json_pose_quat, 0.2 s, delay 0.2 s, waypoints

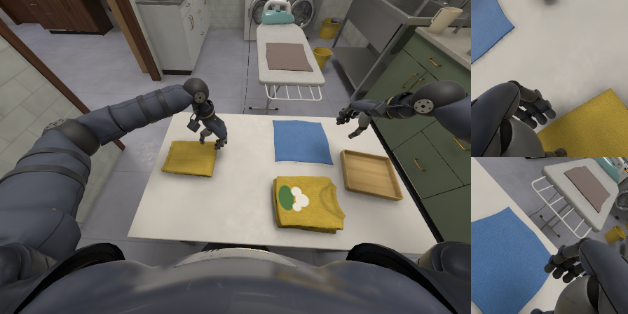R 504 -389 183, 0 0 -100, 98 21 0, 50, tips 15 14 124, 21 79 126, 4 79 125, -13 80 121, -28 82 109. L 499 101 97, 2 42 -91, 4 90 42, 40, tips 15 -19 124, 21 -74 125, 4 -74 125, -13 -75 122, -28 -77 109. Base. Head 0 57. Camera 120 0 592, 54 0 -84, 0 -100 0
{"right": {"position": [0.504, -0.389, 0.183], "rotation": [0.000, -0.628, -0.779, -0.002], "gripper": 0.050, "thumb": [0.015, 0.014, 0.124], "index": [0.021, 0.079, 0.126], "middle": [0.004, 0.079, 0.125], "ring": [-0.013, 0.080, 0.121], "little": [-0.028, 0.082, 0.109]}, "left": {"position": [0.499, 0.101, 0.097], "rotation": [0.004, 0.024, 0.976, 0.218], "gripper": 0.040, "thumb": [0.015, -0.019, 0.124], "index": [0.021, -0.074, 0.125], "middle": [0.004, -0.074, 0.125], "ring": [-0.013, -0.075, 0.122], "little": [-0.028, -0.077, 0.109]}, "base": [0.000, 0.000, 0.000], "head": [0.001, 0.999]}

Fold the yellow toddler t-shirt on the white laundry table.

{"right": {"position": [0.505, -0.390, 0.183], "rotation": [0.000, -0.624, -0.781, -0.002], "thumb": [0.015, 0.015, 0.124], "little": [-0.028, 0.081, 0.109]}, "left": {"position": [0.495, 0.097, 0.087], "rotation": [0.004, 0.024, 0.977, 0.213], "gripper": 0.037, "thumb": [0.015, -0.021, 0.124], "index": [0.021, -0.073, 0.125]}, "base": [0.001, 0.000, 0.000], "head": [-0.002, 0.999]}
